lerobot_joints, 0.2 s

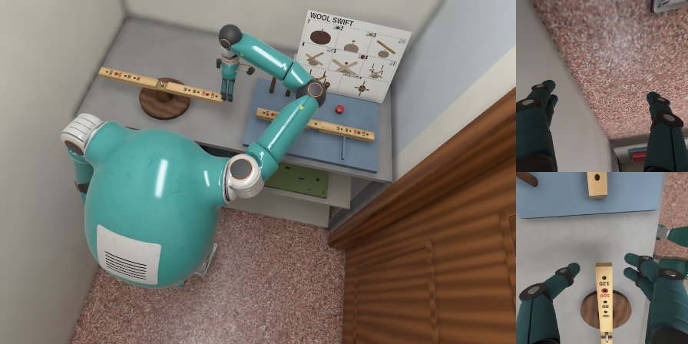R joints 124 53 -67 105 -76 101 75, 461 -69 950, 0 -3 -100, -99 -11 0, 64, tips 0 -41 145, 12 40 147, -12 40 147. L joints 23 21 -126 38 -20 -17 -132, -166 299 233, -27 -2 -96, -18 -98 7, 126, tips 0 75 145, 12 -74 147, -12 -74 147. Torso joints 353. Base. Camera -283 -289 1873, 44 3 -90, 29 -95 11
{"right_j1.pos": 124.2, "right_j2.pos": 53.5, "right_j3.pos": -66.8, "right_j4.pos": 105.1, "right_j5.pos": -75.5, "right_j6.pos": 101.2, "right_j7.pos": 74.9, "right_grip.pos": 51, "right_thumb_x.pos": 0.0, "right_thumb_y.pos": -40.9, "right_thumb_z.pos": 145.4, "right_index_x.pos": 11.5, "right_index_y.pos": 40.1, "right_index_z.pos": 146.9, "right_middle_x.pos": -11.5, "right_middle_y.pos": 39.8, "right_middle_z.pos": 146.6, "left_j1.pos": 23.4, "left_j2.pos": 21.0, "left_j3.pos": -126.2, "left_j4.pos": 38.4, "left_j5.pos": -19.7, "left_j6.pos": -16.9, "left_j7.pos": -131.6, "left_grip.pos": 100, "left_thumb_x.pos": 0.0, "left_thumb_y.pos": 75.1, "left_thumb_z.pos": 145.5, "left_index_x.pos": 11.5, "left_index_y.pos": -74.0, "left_index_z.pos": 146.6, "left_middle_x.pos": -11.5, "left_middle_y.pos": -74.0, "left_middle_z.pos": 146.6, "t1.pos": 352.7, "forward.pos": 0.0, "left.pos": 0.0, "turn_left.pos": 0.0}

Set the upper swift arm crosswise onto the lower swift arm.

{"right_j1.pos": 121.9, "right_j2.pos": 61.9, "right_j3.pos": -66.5, "right_j4.pos": 108.3, "right_j5.pos": -75.1, "right_j6.pos": 101.2, "right_j7.pos": 69.3, "right_grip.pos": 51, "right_thumb_x.pos": 0.0, "right_thumb_y.pos": -40.5, "right_thumb_z.pos": 145.3, "right_index_x.pos": 11.5, "right_index_y.pos": 40.4, "right_index_z.pos": 146.9, "right_middle_x.pos": -11.5, "right_middle_y.pos": 39.3, "right_middle_z.pos": 146.6, "left_j1.pos": 22.9, "left_j2.pos": 20.6, "left_j3.pos": -125.9, "left_j4.pos": 37.2, "left_j5.pos": -20.2, "left_j6.pos": -16.1, "left_j7.pos": -131.3, "left_grip.pos": 100, "left_thumb_x.pos": 0.0, "left_thumb_y.pos": 75.1, "left_thumb_z.pos": 145.4, "left_index_x.pos": 11.5, "left_index_y.pos": -74.0, "left_index_z.pos": 146.6, "left_middle_x.pos": -11.5, "left_middle_y.pos": -74.0, "left_middle_z.pos": 146.6, "t1.pos": 354.6, "forward.pos": -0.1, "left.pos": -0.2, "turn_left.pos": 0.0}
